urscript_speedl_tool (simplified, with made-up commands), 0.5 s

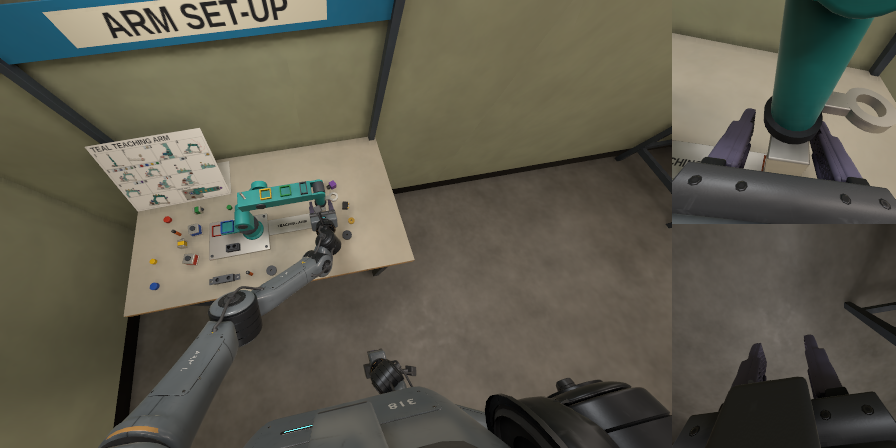R 133 900 -162, 0 100 0, -19 0 98, 45. L -62 808 398, -18 42 89, 98 1 19, 62. Base. Camera 1704, 0 93 36, 100 0 0

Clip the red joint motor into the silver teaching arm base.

right: speedl(in_tool([0.000, 0.000, -0.040, 0.00, 0.00, 0.00]), a=5)
right: rq_move(133)
left: speedl(in_tool([0.000, 0.000, -0.041, 0.00, 0.00, 0.00]), a=5)
left: rq_move(86)
set_base([0.000, 0.000, 0.000])
